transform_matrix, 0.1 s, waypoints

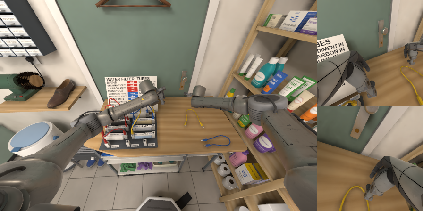R 823 -252 918, 0 0 -100, 92 -39 0, 11, tips 17 32 122, 18 70 123, 7 47 80, -11 43 71. L 743 -2 1017, -1 -43 -90, -100 -1 2, 20, tips 16 -26 122, 17 -76 124, 6 -47 80, -11 -44 72. Base. Head 3 43. Camera 141 4 1535, 72 4 -69, 6 -100 0
right matrix: 0.393 0.919 -0.002 0.823 0.919 -0.393 -0.003 -0.252 -0.003 0.000 -1.000 0.918; gripper: 0.011; thumb: 0.017 0.032 0.122; index: 0.018 0.070 0.123; middle: 0.007 0.047 0.080; ring: -0.011 0.043 0.071
left matrix: 0.016 -1.000 -0.010 0.743 -0.902 -0.010 -0.433 -0.002 0.432 0.016 -0.902 1.017; gripper: 0.020; thumb: 0.016 -0.026 0.122; index: 0.017 -0.076 0.124; middle: 0.006 -0.047 0.080; ring: -0.011 -0.044 0.072
base: 0.000 0.000 0.000
head: 0.061 0.754

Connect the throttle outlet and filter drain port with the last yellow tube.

right matrix: 0.393 0.919 -0.002 0.819 0.919 -0.393 -0.002 -0.251 -0.003 -0.001 -1.000 0.868; thumb: 0.017 0.032 0.123
left matrix: 0.016 -1.000 -0.010 0.744 -0.902 -0.010 -0.432 -0.002 0.432 0.016 -0.902 1.017; gripper: 0.021; thumb: 0.016 -0.025 0.122
head: 0.055 0.755
